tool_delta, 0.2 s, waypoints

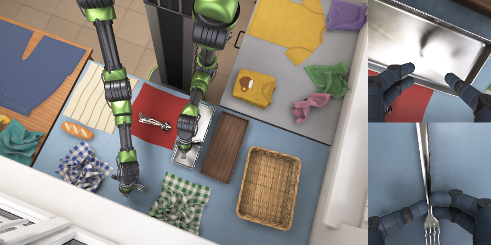R -254 1260 -25, 0 100 0, 37 0 93, 3, tips 0 -10 128, 12 10 130, -12 10 130. L 13 1205 160, 0 100 0, -10 0 -99, 45, tips 0 31 146, 12 -30 147, -12 -30 147. Base. Camera 1268, 1 97 23, 100 -1 0

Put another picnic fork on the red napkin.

R500500488500500500497t500503498i500496498m500497498 L500500500500500500501t500500500i500500500m500500500 B500500500
